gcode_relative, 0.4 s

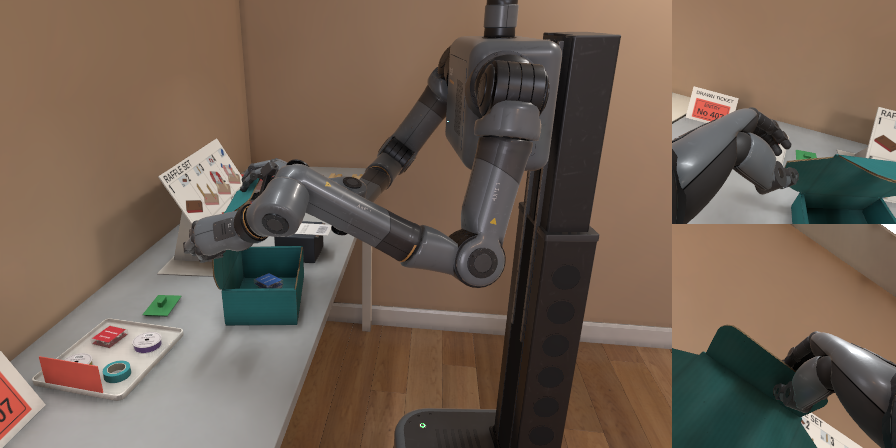R 576 49 260, 91 2 -40, 40 1 91, 7, tips 17 36 122, 25 59 124, 6 59 123, -13 42 57. L 601 257 225, 23 -73 -65, -95 -30 0, 30, tips 17 -24 124, 26 -70 125, 6 -70 124, -13 -40 67. Base. Camera 328 1170 622, 5 -93 -36, -100 -5 -2

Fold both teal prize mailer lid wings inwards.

T1 G91 G1 X-20.1 Y-1.8 Z25.7 A0.1 B6.2 C0.3 S29.1
T1 M100 (thumb) 0.0 -7.6 1.3
T1 M100 (index) 0.1 6.7 1.0
T1 M100 (middle) 0.0 6.8 1.0
T1 M100 (ring) 0.0 -1.4 8.3
T2 G91 G1 X0.0 Y0.0 Z0.0 A0.0 B0.0 C0.0 S29.8
